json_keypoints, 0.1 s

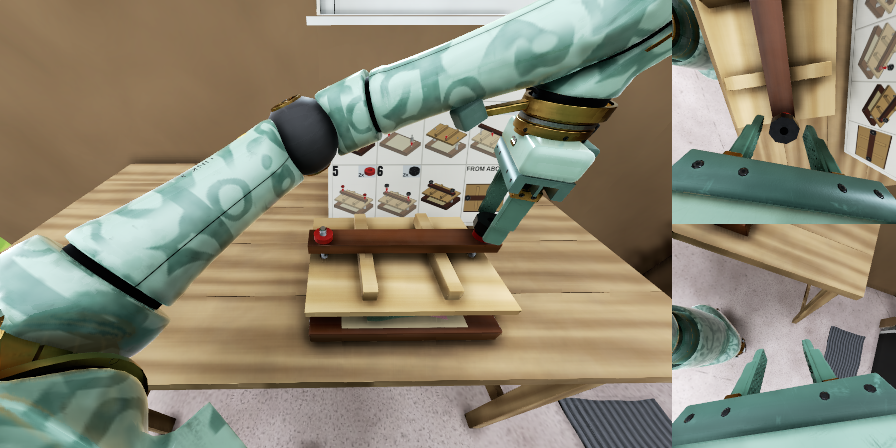R 363 -341 148, 34 25 -91, 87 -45 20, 50. L 552 3 157, 0 1 -100, 97 23 0, 56. Base. Head 34 41. Camera 233 47 358, 62 43 -66, 57 -82 0
{"right": {"points": [322.7, -370.9, 257.0, 332.6, -325.1, 141.1, 393.8, -356.4, 155.2]}, "left": {"points": [552.2, 1.6, 276.9, 588.7, 12.2, 157.0, 515.3, -5.5, 156.9]}, "base": [0.0, 0.0, 0.000], "head": [0.601, 0.720]}

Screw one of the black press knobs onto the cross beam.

{"right": {"points": [322.6, -370.6, 257.2, 332.5, -324.9, 141.3, 393.7, -356.2, 155.4]}, "left": {"points": [552.0, 0.8, 277.3, 587.1, 11.1, 157.4, 516.5, -5.9, 157.3]}, "base": [0.1, 0.0, 0.000], "head": [0.598, 0.721]}
